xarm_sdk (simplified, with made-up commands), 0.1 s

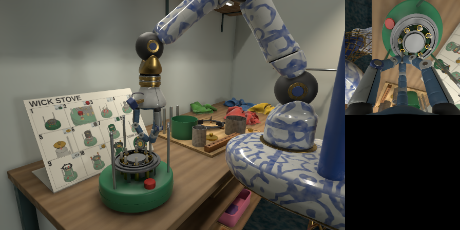R 366 298 173, 0 1 -100, 97 -25 0, 3, tips 0 -11 147, 9 4 147, -7 4 147. Base. Camera -51 717 394, 60 -76 -25, -78 -63 1
arm.set_servo_cartesian([366.4, 298.2, 173.4, -179.7, -0.7, 75.6])
arm.set_gripper_position(18)
arm.move_thumb(0.0, -11.1, 146.7)
arm.move_index(8.7, 4.0, 146.5)
arm.move_middle(-6.9, 3.9, 146.6)
base.move(0.0, 0.0, 0.0)

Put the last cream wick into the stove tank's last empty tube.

arm.set_servo_cartesian([366.6, 298.0, 166.1, -179.8, -0.7, 75.6])
arm.set_gripper_position(0)
arm.move_thumb(0.0, -5.3, 144.0)
arm.move_index(3.5, -1.2, 143.1)
arm.move_middle(-2.1, 0.6, 143.9)
base.move(0.1, 0.0, 0.0)
